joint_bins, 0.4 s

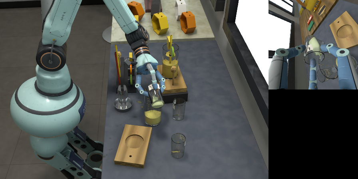R joints -4 12 134 -87 63 -28, 380 -196 194, 22 -87 -43, -8 42 -90, 45, tips 0 -31 146, 27 15 145, -26 15 145. Torso joints 272. Base. Camera 306 -1176 997, 0 78 -63, 100 -3 -4

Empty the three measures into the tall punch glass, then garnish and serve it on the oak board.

121 139 130 120 150 143 54 128 128 128 128 128 128 128 128 128 128 128 128 128
